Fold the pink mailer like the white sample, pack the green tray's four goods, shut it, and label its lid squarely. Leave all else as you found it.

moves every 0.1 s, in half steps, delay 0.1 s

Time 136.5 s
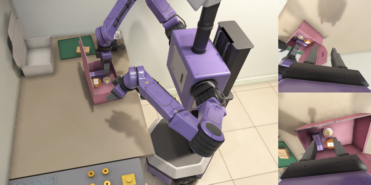C550 R459735499495600498528499404055e512657564 L476717430452583527449499414044e558674352

R429500643502518496500e511534563
R427502644502518496500e509534554
R425502641502518496507e502534542
R417506634502518496500e490534526
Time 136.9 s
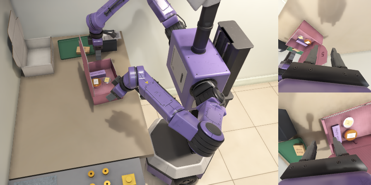C550 R446734523497600498518499402059e513663574 L476717430452583527449499414044e558674352

R408510629502518496511e475534507
R399516620503518498500e461536490
R399528608503516498500e450542478
R421560578503512498500
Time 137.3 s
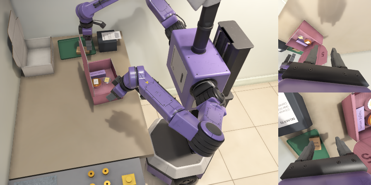C550 R432736542500600499509499400070e508669574 L476717430452583527449499414044e558675352

R449586548503508500500
R477576523
R490542510501502502503
hold
